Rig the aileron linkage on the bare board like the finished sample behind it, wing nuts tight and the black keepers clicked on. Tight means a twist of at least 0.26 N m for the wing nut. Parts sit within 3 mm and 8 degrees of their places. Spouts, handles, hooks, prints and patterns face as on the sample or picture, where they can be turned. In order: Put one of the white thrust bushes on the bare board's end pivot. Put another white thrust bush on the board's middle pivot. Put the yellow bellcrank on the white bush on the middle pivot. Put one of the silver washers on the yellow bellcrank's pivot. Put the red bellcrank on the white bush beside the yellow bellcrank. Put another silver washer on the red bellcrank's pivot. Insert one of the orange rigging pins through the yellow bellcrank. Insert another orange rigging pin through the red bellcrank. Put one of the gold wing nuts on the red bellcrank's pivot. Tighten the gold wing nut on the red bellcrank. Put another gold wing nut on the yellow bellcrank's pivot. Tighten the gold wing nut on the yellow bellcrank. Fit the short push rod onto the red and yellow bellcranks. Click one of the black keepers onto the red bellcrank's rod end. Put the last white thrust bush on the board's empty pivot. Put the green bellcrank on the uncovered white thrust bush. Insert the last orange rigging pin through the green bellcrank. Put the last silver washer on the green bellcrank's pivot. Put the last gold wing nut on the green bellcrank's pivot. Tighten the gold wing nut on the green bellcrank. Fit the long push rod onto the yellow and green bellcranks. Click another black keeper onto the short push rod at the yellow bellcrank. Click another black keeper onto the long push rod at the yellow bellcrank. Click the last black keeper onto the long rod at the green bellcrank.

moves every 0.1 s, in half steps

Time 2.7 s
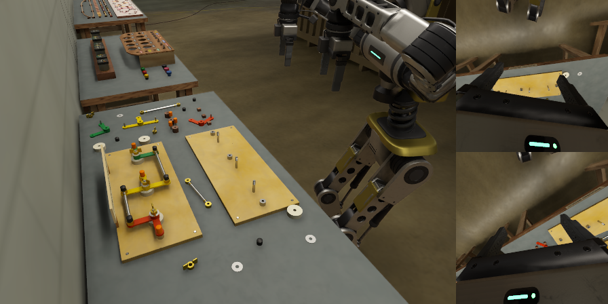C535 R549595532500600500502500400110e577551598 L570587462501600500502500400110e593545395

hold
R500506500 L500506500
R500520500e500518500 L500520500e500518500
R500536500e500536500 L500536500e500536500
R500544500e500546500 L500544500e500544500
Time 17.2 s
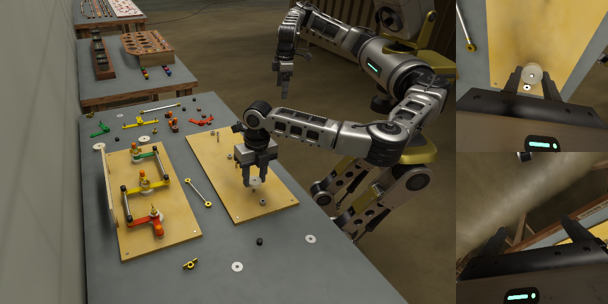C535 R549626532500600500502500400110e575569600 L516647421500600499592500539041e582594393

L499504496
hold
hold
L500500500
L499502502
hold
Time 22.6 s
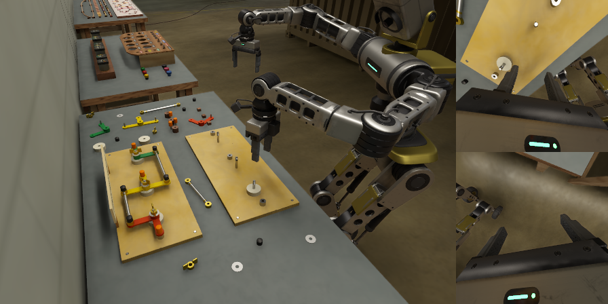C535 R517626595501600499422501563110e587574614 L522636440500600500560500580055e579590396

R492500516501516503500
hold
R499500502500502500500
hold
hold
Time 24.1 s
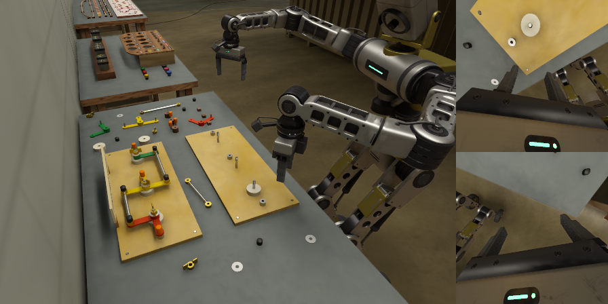C535 R500626571500600500416500554110e566574600 L536635417500600500544501590055e600590385

B529500518
B541501527
L499502497 B550502533
R499502497 B557502538
B563502542
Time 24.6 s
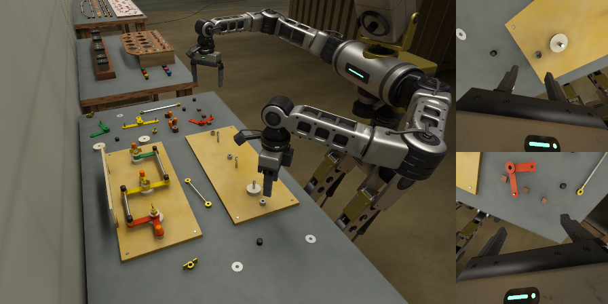C535 R472626550500600500411500545110e535574586 L524636401500600499535501594055e590590376

B566503544
B565503544
L501500498 B562503542
R502498501 B558502539
B551501534
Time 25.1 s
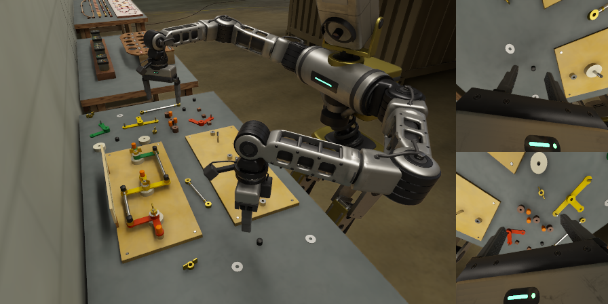C535 R437626516500600500405500531110e490574558 L509636376500600500521500598055e578590359

B542501528
B531501521
B519501513
R502498505 L499500502
R502498505
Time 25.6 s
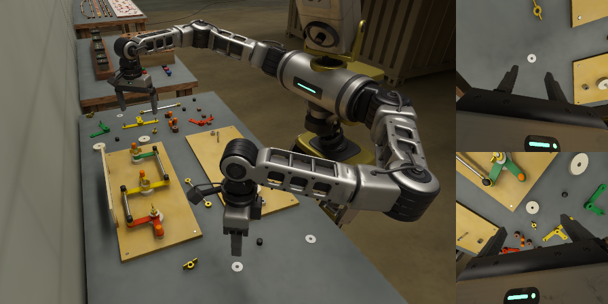C535 R419626494500600500403500523110e472574544 L503636360500600500513500599055e574590351

L501498503
hold
hold
hold
R500504500 L500504500
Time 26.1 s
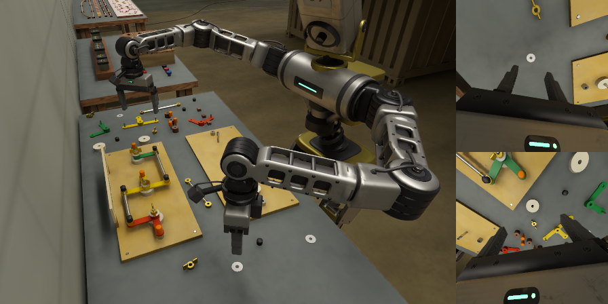C535 R420626496500600500403500524110e473574545 L503636361500600499513500599055e574590351

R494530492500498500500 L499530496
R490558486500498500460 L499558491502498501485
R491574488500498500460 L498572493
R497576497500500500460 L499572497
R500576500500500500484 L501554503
